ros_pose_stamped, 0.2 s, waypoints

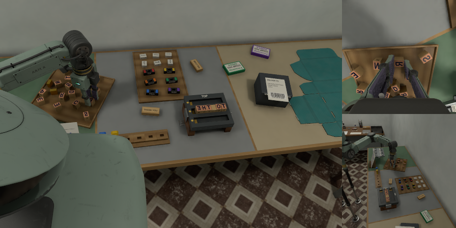R 668 -22 40, 0 0 -100, -92 40 0, 23. Base. Camera -33 -188 865, 59 -12 -80, -11 -99 7
pose: {position: {x: 0.6681, y: -0.0223, z: 0.0399}, orientation: {x: -0.549, y: 0.835, z: 0.001, w: 0.001}}
gripper: {position: 0.0233}
base: {forward: 0.0000, left: 0.0000, turn_left: 0.000}

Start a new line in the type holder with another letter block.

pose: {position: {x: 0.6681, y: -0.0223, z: 0.0494}, orientation: {x: -0.550, y: 0.835, z: 0.001, w: 0.001}}
gripper: {position: 0.0186}
